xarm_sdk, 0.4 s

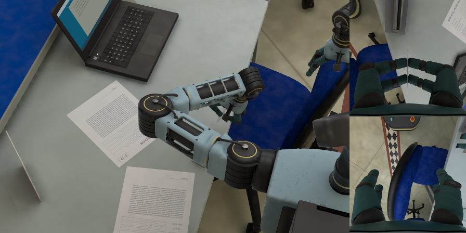R 470 66 296, 0 0 -100, 0 100 0, 112, tips 19 -66 131, 19 66 131, -19 66 131, -19 -66 131. L 398 365 76, 6 36 -93, 13 92 36, 0, tips 19 6 108, 19 -6 108, -19 -6 107, -19 6 107. Camera -646 140 1592, 54 20 -82, 30 -95 -3
right.set_servo_cartesian([470.1, 66.2, 295.5, -179.9, -0.2, 180.0])
right.set_gripper_position(850)
right.move_thumb(18.6, -65.8, 131.2)
right.move_index(18.6, 65.7, 131.2)
right.move_middle(-18.6, 65.7, 131.2)
right.move_ring(-18.6, -65.7, 131.2)
left.set_servo_cartesian([398.2, 364.6, 75.8, 158.7, 0.4, 171.5])
left.set_gripper_position(0)
left.move_thumb(18.6, 5.6, 107.6)
left.move_index(18.6, -6.0, 107.6)
left.move_middle(-18.6, -5.8, 107.5)
left.move_ring(-18.6, 6.0, 107.5)

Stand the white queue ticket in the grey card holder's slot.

right.set_servo_cartesian([470.3, 66.1, 295.5, -179.9, -0.1, 180.0])
left.set_servo_cartesian([317.8, 376.1, 84.9, 176.2, 0.1, 164.8])
left.move_thumb(18.6, 2.2, 104.8)
left.move_index(18.6, 0.1, 103.0)
left.move_middle(-18.6, -0.9, 104.5)
left.move_ring(-18.6, 0.9, 103.6)
